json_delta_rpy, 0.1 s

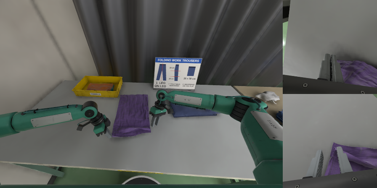R 475 -88 55, -44 21 -88, -49 76 42, 29. L 396 192 59, -21 -31 -93, 93 22 -28, 2. Base. Head 0 42. Camera 139 0 630, 74 0 -67, 0 -100 0

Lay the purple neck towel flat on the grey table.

{"right": {"position": {"x": -0.5, "y": -0.3, "z": 2.4}, "rotation": {"roll": -1.7, "pitch": -0.4, "yaw": -2.5}}, "left": {"grip": 0.04}}
